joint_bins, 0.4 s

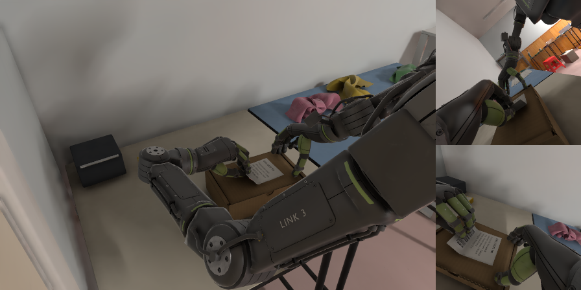R joints 57 18 -95 109 10 -78 114, 425 61 80, 12 35 -93, 99 -14 7, 75, tips 15 2 124, 21 92 125, 4 92 125, -13 92 121, -27 92 108. L joints 26 27 -12 64 105 -97 -94, 440 180 90, -5 -64 -77, 8 77 -64, 0, tips 16 -40 124, 22 -53 125, 4 -52 125, -12 -51 121, -27 -49 109. Torso joints 439. Base. Camera -68 534 616, 71 -40 -59, -51 -86 -3

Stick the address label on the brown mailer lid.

128 128 128 128 128 128 128 200 128 128 128 128 128 128 128 128 128 128 128 128 128 128 128 129 127 128 122 128 127 124 0 128 128 128 128 128 128 128 128 128 128 129 128 128 128 128 128 128 128 128
